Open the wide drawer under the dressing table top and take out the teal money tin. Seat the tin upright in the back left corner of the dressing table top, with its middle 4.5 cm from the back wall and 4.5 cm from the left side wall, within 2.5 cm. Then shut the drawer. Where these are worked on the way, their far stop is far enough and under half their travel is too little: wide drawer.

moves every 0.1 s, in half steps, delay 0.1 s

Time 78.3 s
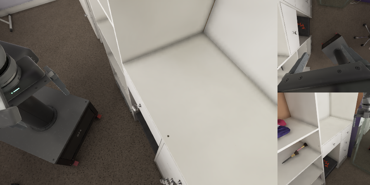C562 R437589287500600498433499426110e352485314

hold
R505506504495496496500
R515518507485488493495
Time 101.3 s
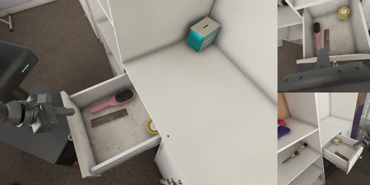C562 R433629298548582532554502416000e349499281

R441574458495504506500
R460570472495504503500
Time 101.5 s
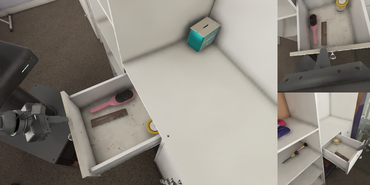C562 R426637293546583530553501415000e346502276

R482558485495502503500
R498538494
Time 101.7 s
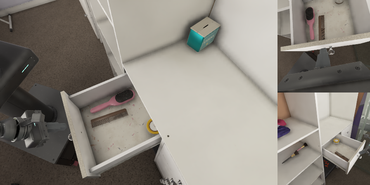C562 R423644291546584528551500414000e344508268

hold
R500502500
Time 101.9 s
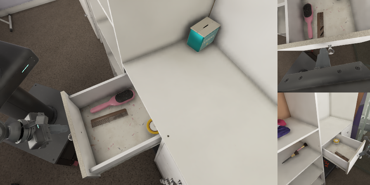C562 R423648290545585527552500414000e345512264

hold
R500500500
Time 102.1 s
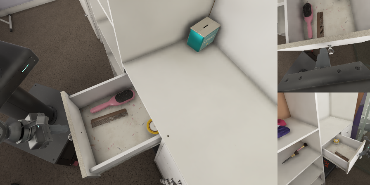C562 R423648290545585527552500414000e345512264

R511500505
R529500514502500499500
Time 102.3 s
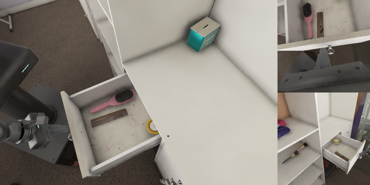C562 R423648290545585527551500414000e345512264

R548500523502502496500
R560500529504502495500
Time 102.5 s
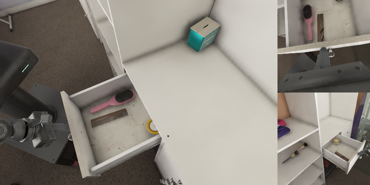C562 R426648292546585527551500414000e347513264

R578500538503500493500
R589500543504500492500
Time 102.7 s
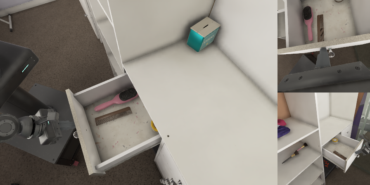C562 R432648295547584528550500414000e350515263

R594500547505500489500
R597500547505500489500
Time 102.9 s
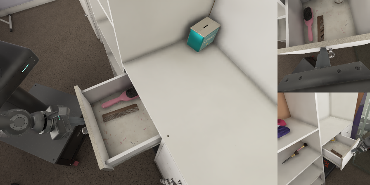C562 R441648299549582529550500414000e355518262

R598500549506500491500
R601500549506500491500
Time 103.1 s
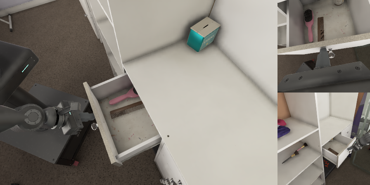C562 R450648303551581529550499413000e360523259

R599500550506500491500
R598500549506500491500
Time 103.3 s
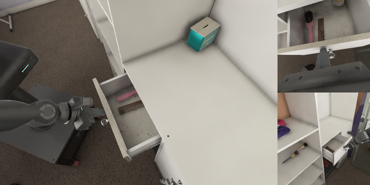C562 R459648308554579531550500413000e367526259

R598500549506500488500
R602500551508500484500
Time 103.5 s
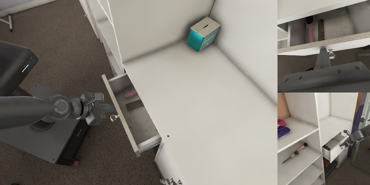C562 R471648313557576532550500413000e376533260

R591500546508500487500
R572500537
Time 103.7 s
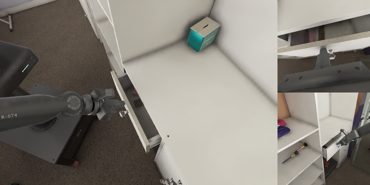C562 R478648317560573534549500413000e378538258

R551500528
R539500521
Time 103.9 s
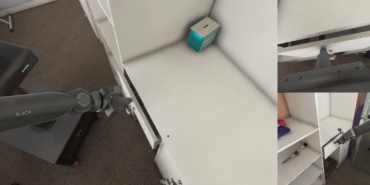C562 R484648320560572534549500413000e383541259

R530500518
R526500516
